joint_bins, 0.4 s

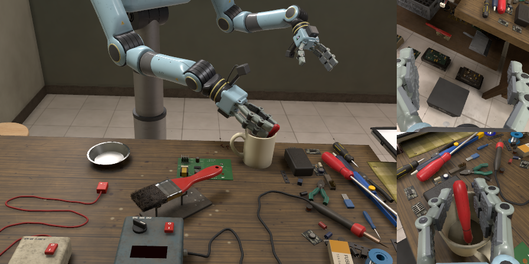R joints 21 -5 75 15 -30 157, 697 -161 109, 91 18 -37, 21 -98 3, 30. L joints 10 20 98 51 -54 -20, 590 255 142, 75 -44 -50, -40 -90 19, 104. Torso joints 638. Camera 1140 -874 567, -60 62 -50, 71 71 3

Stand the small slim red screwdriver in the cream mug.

110 129 170 122 105 136 72 128 128 128 128 128 128 255 128
